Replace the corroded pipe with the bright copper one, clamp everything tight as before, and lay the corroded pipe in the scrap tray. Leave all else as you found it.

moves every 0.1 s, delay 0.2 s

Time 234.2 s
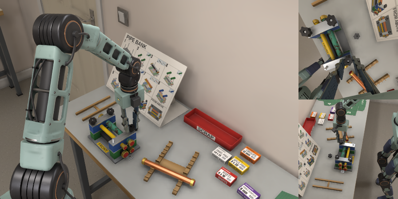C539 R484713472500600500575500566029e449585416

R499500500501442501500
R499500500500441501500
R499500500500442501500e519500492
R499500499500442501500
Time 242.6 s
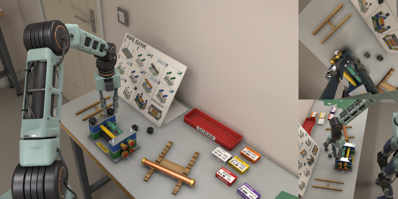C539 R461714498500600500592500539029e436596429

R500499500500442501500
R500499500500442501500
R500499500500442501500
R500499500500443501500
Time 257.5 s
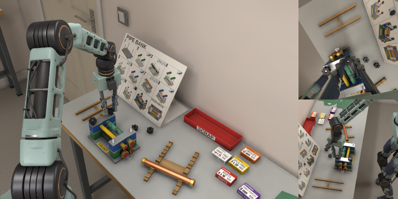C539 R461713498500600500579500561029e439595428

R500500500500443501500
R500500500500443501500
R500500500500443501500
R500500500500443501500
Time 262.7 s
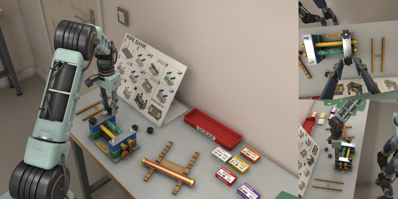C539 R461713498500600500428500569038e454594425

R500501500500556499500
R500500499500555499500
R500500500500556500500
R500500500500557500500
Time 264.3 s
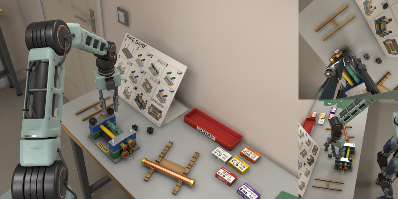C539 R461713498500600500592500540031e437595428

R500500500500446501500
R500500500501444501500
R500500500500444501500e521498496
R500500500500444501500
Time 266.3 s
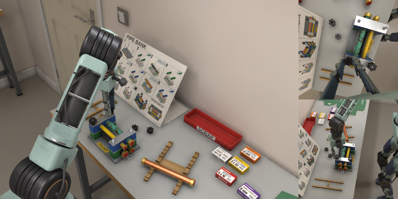C539 R461713498501600501478501402029e471599422

R500500500500445501500
R500499500500444500500
R500499500500444500500
R500498500500443500500
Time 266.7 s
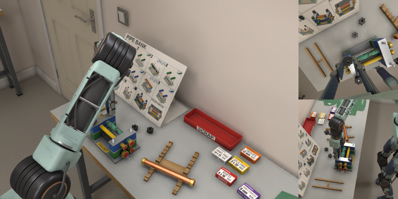C539 R461713498500600500559500419029e479603421

R500498500500443500500
R500497500500448500500e515513498
R500497500500468500500
R500500500500488501500
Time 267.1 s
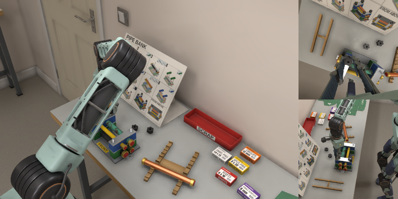C539 R461713498500600500600500491029e485608421

R500501500
hold
R500498500500502499500
R500489500500508499500
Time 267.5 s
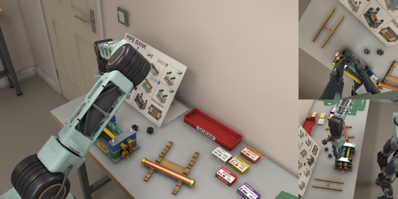C539 R461712498499600500599501511029e488611421

R503479501500516500500
R510478503500532500500
R518485506499546500500
R525492509499551500500
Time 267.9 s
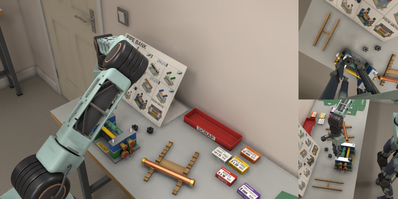C539 R462706498500600500600500492029e486608419

R531497511500551500500
R533499511500552499500
R532500511500552499500
R531502511500552499500
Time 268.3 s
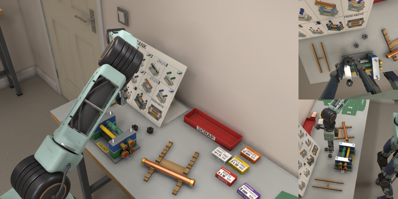C539 R474703502499600500566500424029e483605420

R529505510500552499500e500509508
R523512507500552499500
R516519505500553500500
R508526504501552499500
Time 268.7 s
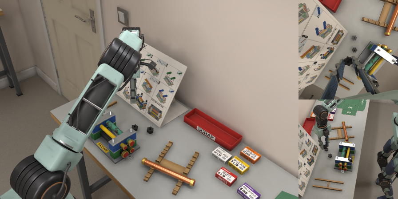C539 R486703506500600499502499400029e482608423

R503531502500552499500
R501534500500552500500
R500535500500553500500
R500535500500553500500
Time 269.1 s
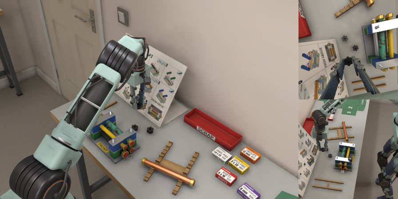C539 R490716508500600500423500437029e480612428

R500535500500550500500
R500531500500538500500
R500524499500522499500
R500513500500510499500
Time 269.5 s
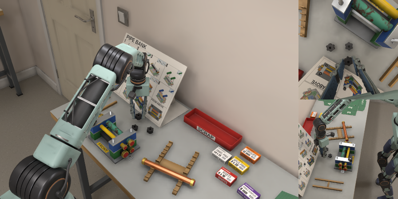C539 R490730508500600500400500501029e476617433

R500504500500503500500
R500500500
hold
hold
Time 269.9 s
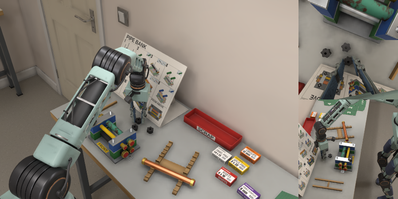C539 R491737508500600500402500521029e475620435

R500501500
hold
R500502500
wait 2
R500501500500500500515
R500498500500501500500
R500485500500508500500
R500469500500518500500
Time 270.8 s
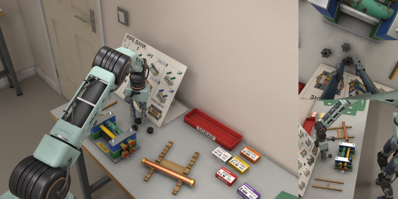C539 R490737508500600500402500521030e475620435

R500457500500533500500
R499452500499545500500
R498451499499550500500
R495454497499551500500e484477490
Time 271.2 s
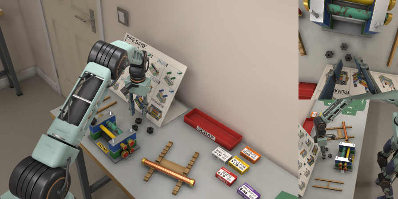C539 R491725508500600500412500548045e472613433

R484466491499551500500
R472479485499552500500
R462491480499552499500
R457497477499551499500
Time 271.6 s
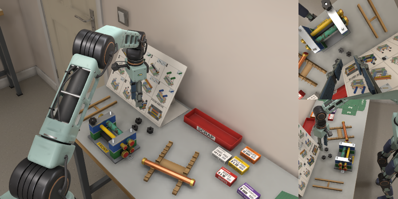C539 R487706506500600500471500596045e464602429

R455500476500551500500
R454500475500552500500
R455500474499551500500
R456501476499551500500
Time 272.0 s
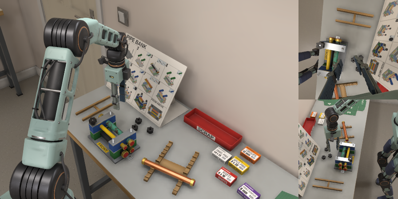C539 R469703497500600501547499588045e449590422

R460507478499552500500
R466513482499550500500
R480522489499535500500
R492526496499519500500e483511512
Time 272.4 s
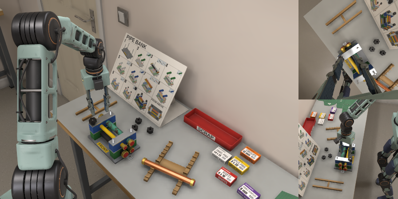C539 R450704486500600501596500529045e434584416

R499518499499508500500e487510510
R500506500500502500500e495504503
hold
R501499500
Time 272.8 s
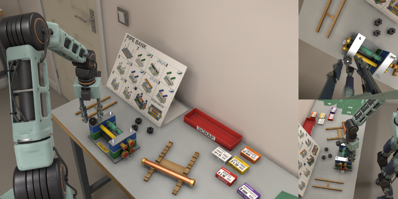C539 R445713483500600500600500494045e426587418

hold
hold
R499501500500500500476
R499501501500496500500e495501502
R499501500500476501500e499500501
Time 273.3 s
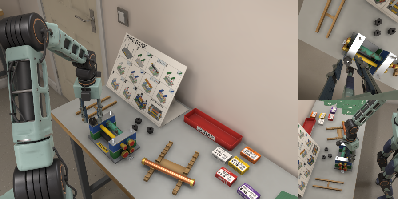C539 R445713483500600500600500494045e426587418

R499500500500454501500
R500500499500443500500
R500500499500443500500
R501500499500442501500
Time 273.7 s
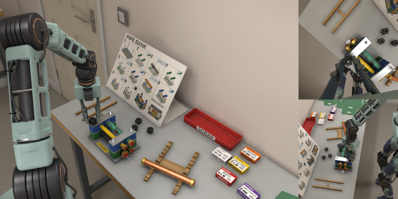C539 R444713484500600500598500519030e427587419

R501501500500442501500
R501501500500443501500
R501501500500443501500
R501501500500442501500
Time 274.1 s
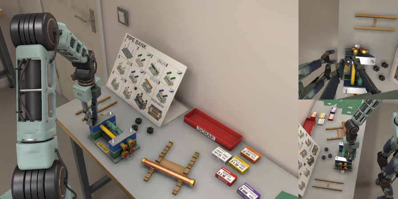C539 R444713483500600500548500587029e434586418

R501501500500442500500
R501501501501442500500
R501501501500442501500
R501501501500444501500
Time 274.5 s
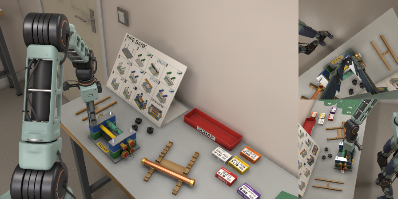C539 R444713483500600500465500594029e442586417

R501501501501443501500
R500501501501442501500
R500501501500442501500
R500501502500443501500
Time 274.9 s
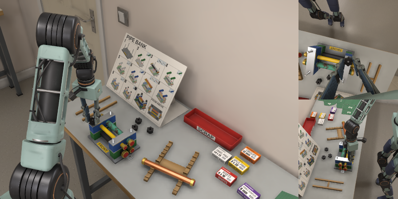C539 R444713483501600500403501522029e449586417

R500501501500443501500
R499501501500442501500
R499501501500442501500
R499501501500442501500
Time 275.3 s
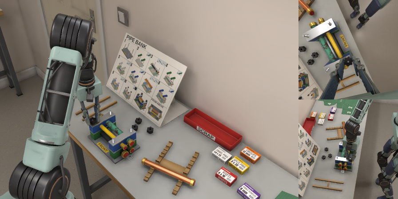C539 R444714483501600500414501448029e456588417

R499501501500443501500
R499501501499443501500e525512501
R499501501499442501500
R499501500500443501500
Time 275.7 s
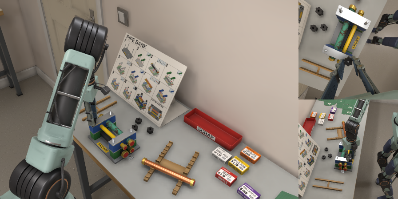C539 R444714483501600501495501400029e465590416

R499501500500443501500
R499501500500443501500
R499501500500442501500
R499501500500443501500e525519500
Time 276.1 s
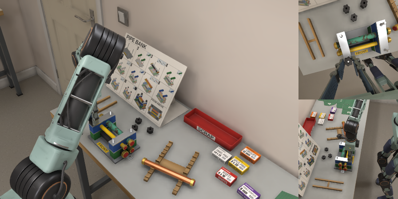C539 R444714483501600500574500432029e474595417

R500501500500446501500
R500501500500466501500
R500501500500488501500
hold
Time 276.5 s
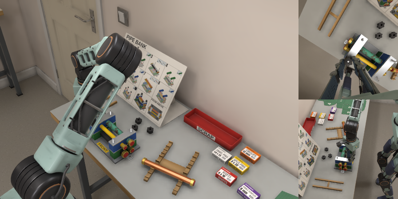C539 R444714483501600500600499502029e483602417

hold
R500501500500502500510
R500501500500507500509
R500501500499527501500
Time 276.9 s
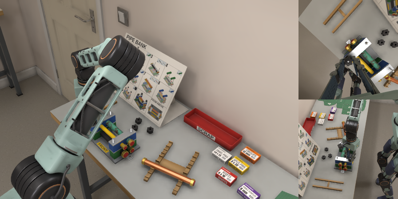C539 R444714483500600500598500522029e484603417

R500500500500547501500
R500499500500555500500
R500499499500557500500e483487500
R500500500499557500500
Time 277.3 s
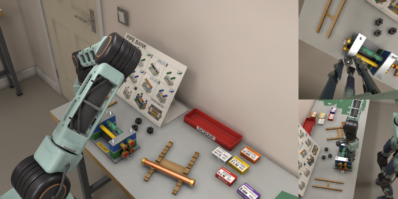C539 R444714483500600500599500483038e481600417

R500500500499557500500
R499500500500557499500
R500500500500557499500
R500500500500557500500
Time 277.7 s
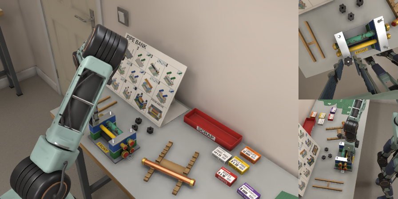C539 R444714483499600500551500414038e473595417

R500500500500557500500
R500500499499557500500
R500500500499557500500
R500499500500557499500
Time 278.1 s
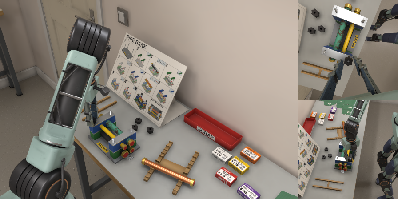C539 R444714483500600500466500406038e464590417

R500500500500558499500
R500500500500556500500
R500500500499557500500
R500500500499557500500
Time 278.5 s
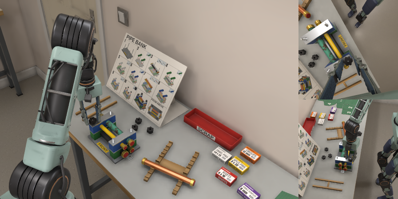C539 R444714483500600500406500466038e455587417

R500500500500557499500
R500500500500557499500
R500500500500557500500e487499500
R500500500500556500500
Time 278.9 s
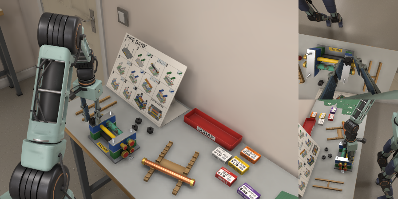C539 R444714483500600500413500549038e447586417

R500500500500558500500
R499499500500557499500
R500500500499557499500
R501500500499558500500
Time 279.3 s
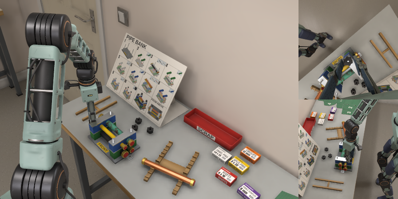C539 R444713483499600500482500598038e441586417

R500500500500557500500
R500500500500557499500
R500500500500557499500
R500500500500557499500
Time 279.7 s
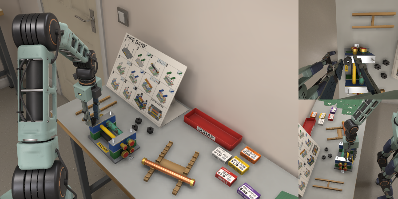C539 R444713483499600500563501577038e433586418

R500500499499553499500
R500500500500534500500
R500500501500512500500
hold
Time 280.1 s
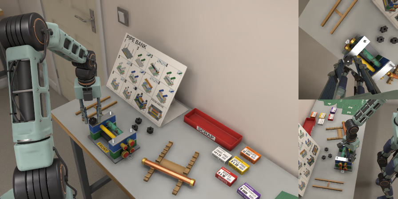C539 R444713483500600500600500505038e426587418

hold
R500500500500498500483
R500500500500492500500
R500500500500473500500
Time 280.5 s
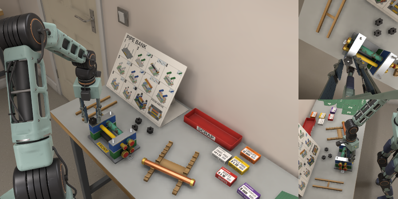C539 R444713483500600500600500494038e425587419

R500500500501453500500
R500500500501444501500
R500500500500443501500
R500500500500443500500
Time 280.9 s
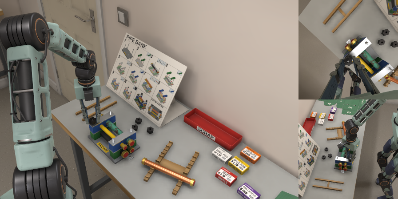C539 R444713483500600500595500532030e428587418

R500500500500443501500
R500500500500442501500
R500500500500442501500
R500500500500443501500
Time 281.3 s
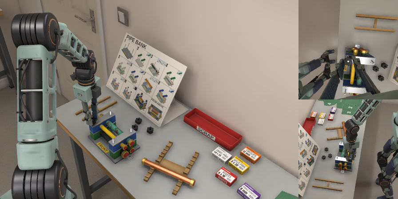C539 R444713483500600500537500593029e435586418

R500500500500443501500
R500500500500443500500
R500500500500443500500
R500501500500443501500
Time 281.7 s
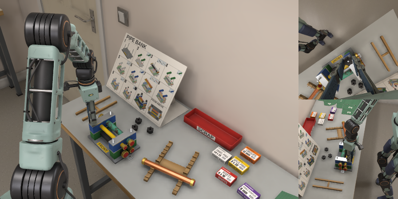C539 R444713483500600500452500588029e443585417

R500501500500442501500
R500501500500442501500
R500501500500443501500
R500501500500443501500
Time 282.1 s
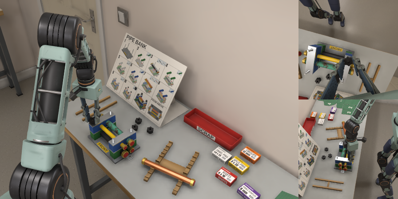C539 R444713483500600500402500520029e450586417

R500501500500442501500
R500501500500443501500
R500500500500444501500
R500500500500443501500
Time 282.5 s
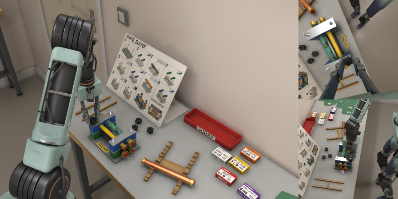C539 R444713483501600500422501437029e457588416

R500501500500443501500
R500500500500443501500
R500500500500443501500
R500500500500442500500
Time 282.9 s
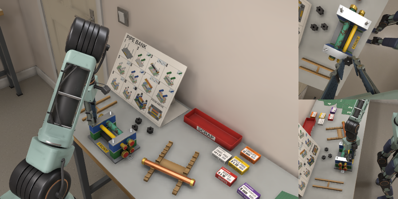C539 R444713483500600501498501400029e465590416

R500500500500443500500
R500500500500443500500e523515501
R500500500500442500500
R500500500500442500500
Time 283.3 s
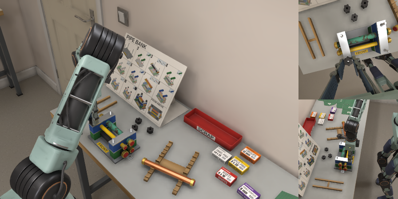C539 R444713483500600500574500433029e474595416

R500500500500447500500
R500500500500467500500
R500500500500488500500
hold
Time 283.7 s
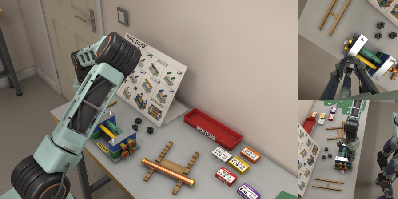C539 R444713483500600500599500511029e483601416

hold
R500500500500502500510
R500500500500508500508
R500501500500527500500
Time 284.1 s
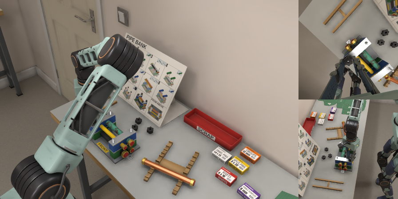C539 R444713483500600500598500522029e484602417

R500501500499547500500
R500500499499556500500
R499499500500557500500
R500499500500557500500
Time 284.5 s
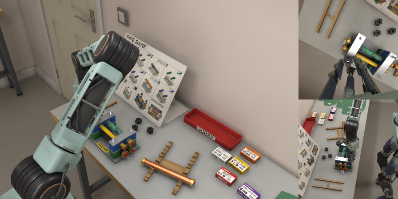C539 R444714483500600500598500483038e480599417

R500500500500558500500
R500500500500557500500
R500500500500556500500
R500500500499557499500
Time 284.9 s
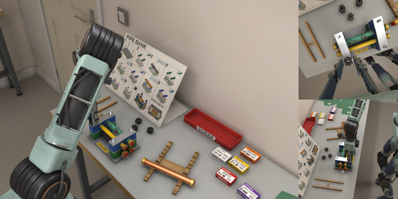C539 R444713483500600500550500413038e471593416

R500500500499557499500
R500500500500558500500
R500500500500556500500
R500500499499556500500e485496501
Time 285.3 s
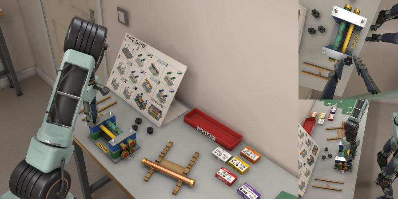C539 R444713483500600500466500406038e462589417

R499500500500558500500
R500500500500558499500
R500499500499557499500
R500499501500557500500
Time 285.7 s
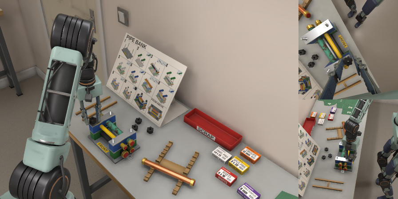C539 R444713483500600500406500465038e455587417

R500500500500557500500
R500500499500557500500
R500500500500558500500
R500500500499556499500
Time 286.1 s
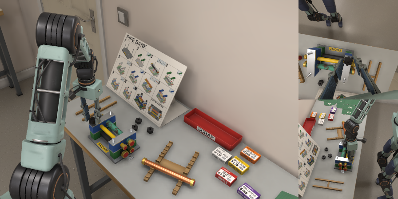C539 R444713483500600500413500549038e447586417

R500500500499557499500
R500500500500557500500
R500500500500557500500
R500500500500557499500
